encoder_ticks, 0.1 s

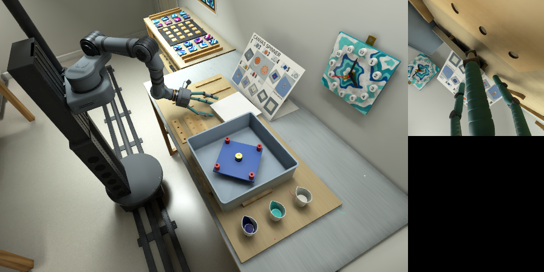R joints -49 95 80 108 9 -89 113, 607 -215 870, 82 -42 -39, -35 16 -92, 95. Torso joints 828. Base. Camera 243 -1062 1737, 20 60 -77, 90 -42 -9
1489,3131,2962,3276,2145,1030,3331,95,828,0,0,2048

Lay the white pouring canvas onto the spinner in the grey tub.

1408,3126,3019,3203,2324,965,3383,103,828,0,0,2048
